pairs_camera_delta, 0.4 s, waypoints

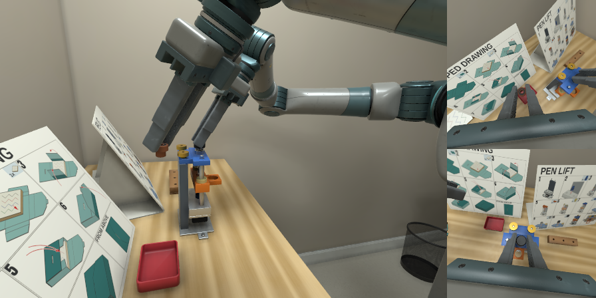R -61 -23 539, -53 84 12, -24 -28 93, 27. L -100 -15 343, -55 73 41, 35 -24 91, 22. Base. Camera 358, 4 -96 -28

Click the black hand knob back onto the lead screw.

R: position x=-1 y=+15 z=+4 rotation rx=+0.1 ry=+0.0 rz=+0.1 grip=-27 | L: position x=+0 y=+0 z=-1 grip=-22 | base forward=+0 left=+0 turn_left=+0.0
